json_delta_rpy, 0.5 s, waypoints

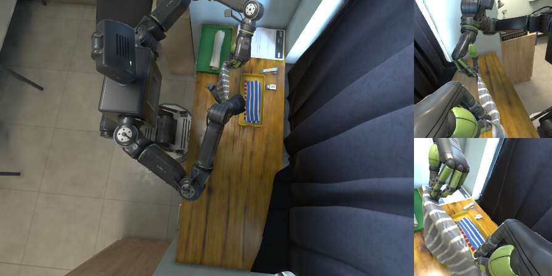R 439 -23 1058, -18 24 -95, 85 53 -2, 0, tips 14 41 124, 21 50 126, 3 51 127, -12 47 122, -27 49 109. L 424 154 1077, -39 -15 -91, -17 98 -9, 0, tips 13 -39 125, 19 -48 125, 5 -49 125, -13 -47 122, -28 -49 109. Base. Camera 367 -360 1922, -2 20 -98, 100 8 0

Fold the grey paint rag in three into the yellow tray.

{"right": {"position": {"x": -0.9, "y": -16.2, "z": 19.5}, "rotation": {"roll": -12.2, "pitch": -7.9, "yaw": -0.8}, "thumb": {"thumb_x": 3.3, "thumb_y": 22.0, "thumb_z": -10.1}, "index": {"index_x": -1.3, "index_y": -14.0, "index_z": -6.3}, "middle": {"middle_x": 1.1, "middle_y": -8.2, "middle_z": -4.5}, "ring": {"ring_x": 0.0, "ring_y": 0.8, "ring_z": 0.0}, "little": {"little_x": 0.2, "little_y": 0.1, "little_z": 0.0}}, "left": {"position": {"x": 5.3, "y": -12.3, "z": -19.3}, "rotation": {"roll": -0.8, "pitch": 13.4, "yaw": 12.2}, "thumb": {"thumb_x": 4.7, "thumb_y": -25.8, "thumb_z": -10.6}, "index": {"index_x": 0.5, "index_y": 11.5, "index_z": -4.7}, "middle": {"middle_x": 0.2, "middle_y": 6.3, "middle_z": -3.3}, "ring": {"ring_x": 0.0, "ring_y": -0.7, "ring_z": 0.0}}, "base": {"forward": 0.1, "left": 0.0, "turn_left": 0.0}}
